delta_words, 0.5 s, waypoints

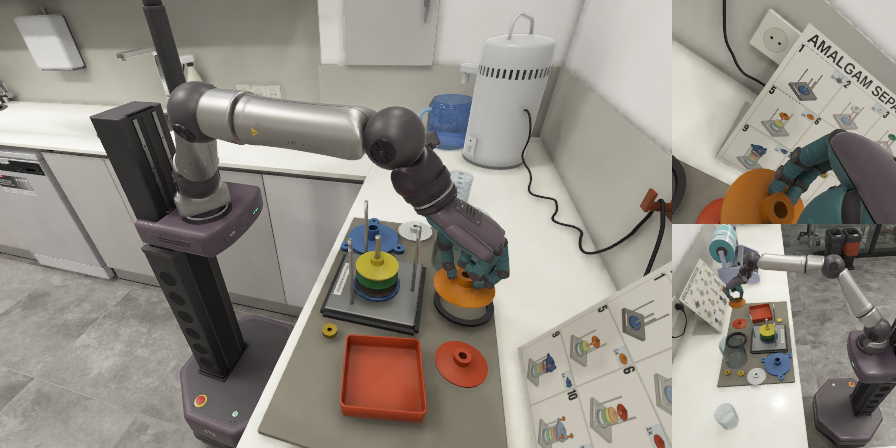R 179 360 369, 2 100 -1, 92 -2 -39, 21, tips 15 28 124, 24 64 125, 6 64 125, -10 43 56, -22 41 51. Base. Camera 567, -3 57 82, 100 5 0

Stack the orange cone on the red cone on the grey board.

R right 17 down 121 near 24 ccw 1 close 15t501511497i499494498m500496499r500500500l500500500 B500500500
